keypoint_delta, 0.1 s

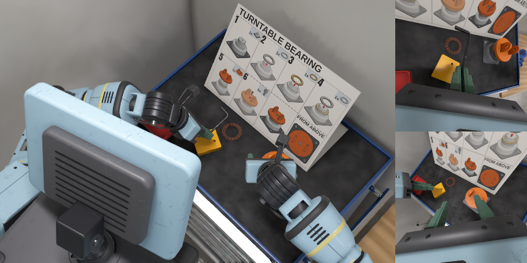R 104 1130 487, -4 77 64, 100 6 -2, 60. L -42 1239 614, 57 82 4, 48 -30 -83, 4. Base. Camera 1332, -5 89 45, 100 6 0

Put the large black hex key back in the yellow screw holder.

R500500500500500500500500500 L506504482495503522492503507
